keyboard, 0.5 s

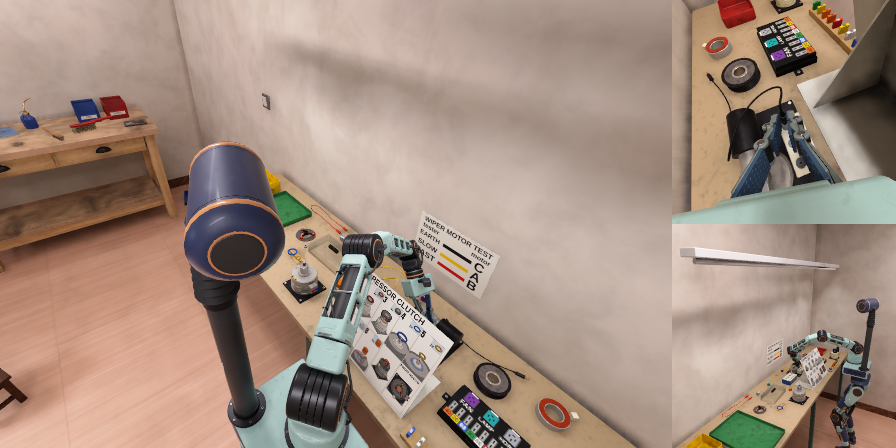R 377 949 699, 30 71 -63, -88 -6 -48, 12. Base. Camera 1048, 3 59 81, 100 -5 0

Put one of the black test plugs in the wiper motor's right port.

> d1 f12 w1 x12
